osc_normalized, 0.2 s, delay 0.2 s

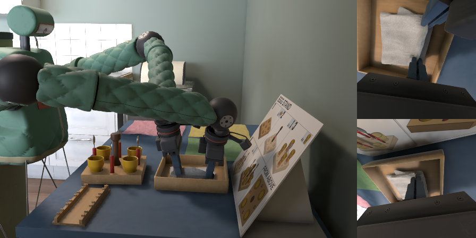R 881 -311 39, -16 29 -94, 12 -94 -31, 2. L 787 -319 41, 19 15 -97, 13 -98 -13, 3. Base. Camera 993 -1277 419, -21 95 -22, 98 22 2

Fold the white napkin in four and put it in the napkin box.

[-0.005, 0.029, 0.150, -0.093, -0.010, -0.001, 1.00, 0.000, 0.033, 0.146, -0.062, -0.009, 0.000, 1.00, 0.000, 0.000, 0.000]
